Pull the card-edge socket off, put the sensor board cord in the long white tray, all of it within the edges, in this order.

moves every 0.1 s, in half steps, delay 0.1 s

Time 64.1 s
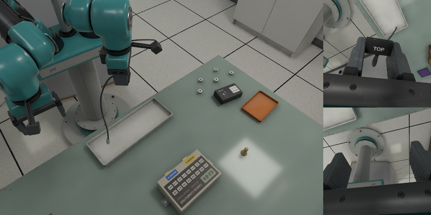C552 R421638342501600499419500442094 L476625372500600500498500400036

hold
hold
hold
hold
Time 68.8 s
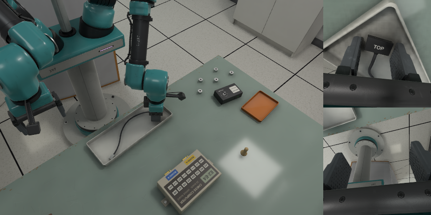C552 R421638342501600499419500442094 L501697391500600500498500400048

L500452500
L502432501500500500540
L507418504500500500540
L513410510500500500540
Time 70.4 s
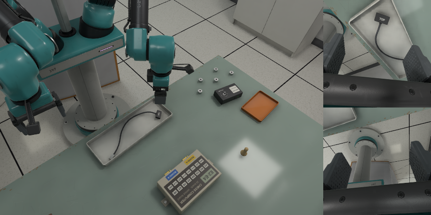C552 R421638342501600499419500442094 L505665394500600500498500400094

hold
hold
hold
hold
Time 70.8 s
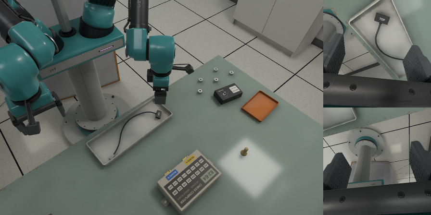C552 R421638342501600499419500442094 L505665394500600500499500400094

done
